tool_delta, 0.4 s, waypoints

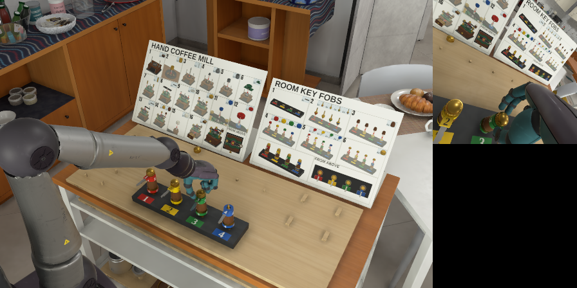R -58 836 863, -1 100 -1, 76 1 65, 30, tips 16 24 124, 24 69 125, 7 69 125, -10 40 66, -21 39 60. Base. Camera 1783, -1 61 79, 100 1 0

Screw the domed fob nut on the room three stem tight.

R499500500500500444501t500500500i500500500m500500500r500500500l500500499 B500500500
